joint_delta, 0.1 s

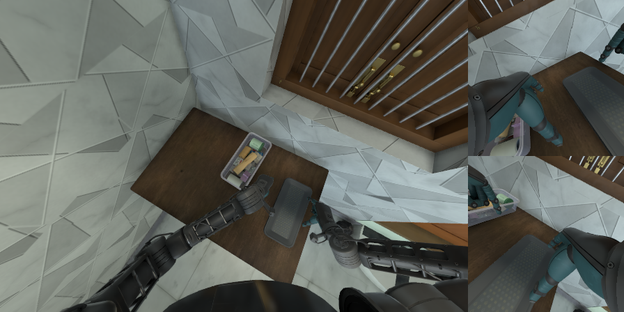R joints -53 91 -27 138 -34 -61 139, 208 -332 870, 9 17 -98, 90 -43 1, 72, tips 15 -13 123, 16 105 124, 7 43 74, -10 40 66. L joints 12 6 -65 101 2 -64 38, 320 -169 869, -12 -16 -98, -82 57 0, 72, tips 15 12 123, 15 -106 123, 7 -44 74, -10 -41 66. Torso joints 466. Base. Head -6 69. Camera 216 -6 1605, 36 -4 -93, -10 -99 0

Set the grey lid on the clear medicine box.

R494451456454463468570500t500500500i500500500m500500500r500500500 L474473460456441528541499t500499500i500500500m500500499r500500500 B500500500 E500500
